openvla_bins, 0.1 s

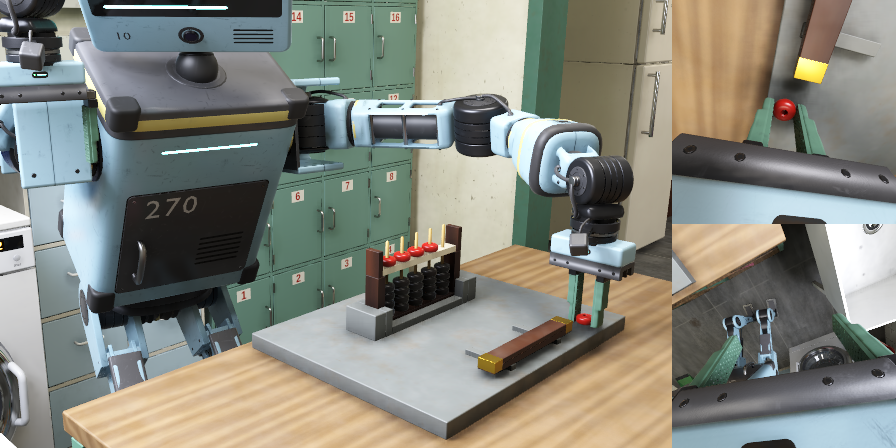R -376 -85 974, -1 96 26, -84 14 -53, 110. L 377 138 1139, -1 97 26, -70 -19 68, 25. Base. Camera 476, 1 -96 -26

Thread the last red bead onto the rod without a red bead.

128 128 128 128 128 128 255 116 116 131 128 128 128 50 128 128 128
